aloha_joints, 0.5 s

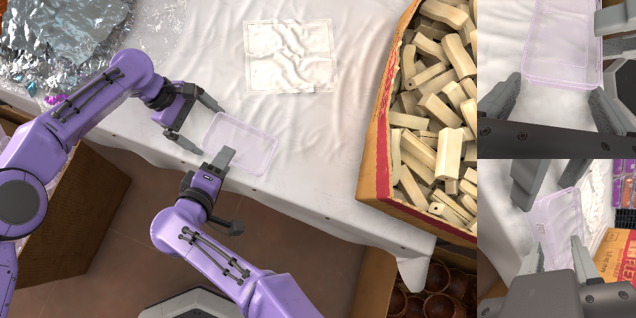R joints 98 -24 44 71 32 74 -167, 569 128 52, 82 -5 -57, 57 -3 82, 40. L joints 87 23 37 40 27 -79 87, 624 196 20, -4 -71 -71, -100 6 0, 94. Torso joints 678. Camera 412 33 859, 21 8 -97, 39 -92 0
[1.518, 0.400, 0.654, 0.695, 0.480, -1.371, 1.524, 1.00, 1.703, -0.412, 0.763, 1.234, 0.567, 1.294, -2.910, 0.43, 0.678]

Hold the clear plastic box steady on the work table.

[1.520, 0.402, 0.654, 0.701, 0.479, -1.369, 1.522, 0.85, 1.703, -0.412, 0.763, 1.234, 0.567, 1.293, -2.910, 0.43, 0.678]
